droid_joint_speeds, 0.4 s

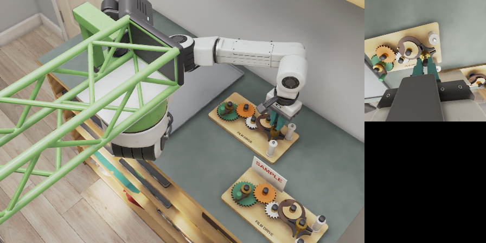R joints -36 75 84 100 -76 -98 -60, 770 -118 929, 0 0 -100, -3 -100 0, 15. Torso joints 405. Base. Camera 50 -431 1916, 42 43 -80, 70 -71 -2

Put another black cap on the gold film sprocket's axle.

[-0.01, -0.04, 0.03, -0.01, 0.04, 0.03, 0.01, 1.00, 0.000, 0.000, 0.000, 0.000]
